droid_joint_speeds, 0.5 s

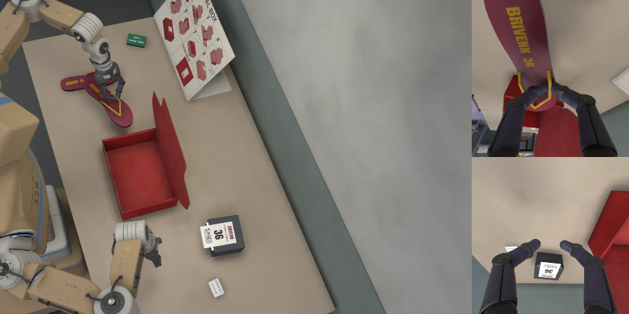R joints 120 43 -117 123 -70 -1 77, 397 -283 155, 25 0 -97, -1 100 0, 32, tips 0 -25 146, 0 24 146. L joints 95 58 -88 109 -73 7 -11, 413 285 141, 16 -31 -94, 90 44 1, 0, tips 0 7 146, 0 -8 146. Torso joints 469. Base. Camera 234 -586 1760, 29 30 -91, 93 -32 19

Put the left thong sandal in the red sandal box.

[0.00, 0.00, 0.00, 0.00, 0.00, 0.00, 0.00, 0.75, 0.000, 0.000, 0.000, 0.000, 0.000, 0.000, 0.02, -0.74, -0.03, -0.09, 0.07, 0.04, -0.04, 1.00, 0.000, 0.000, 0.000, 0.000, 0.000, 0.000, 0.000, 0.000, 0.000, 0.000]
